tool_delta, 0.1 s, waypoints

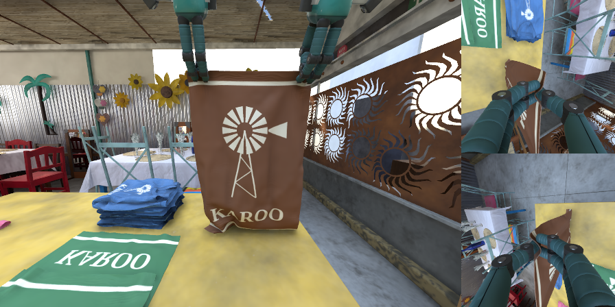R 164 -111 361, -2 84 54, 1 54 -84, 0, tips 0 -4 146, 12 5 147, -12 4 146. L -67 -116 362, 0 85 53, 1 -53 85, 0, tips 0 3 146, 12 -5 147, -12 -5 148. Base. Head 0 10. Camera 1099, 0 17 98, 100 0 0

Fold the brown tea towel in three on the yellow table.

R500463499506500500500t500527483i500478488m500481489 L500536498497500500501t500474483i500521489m500524487 B500500500 E500503
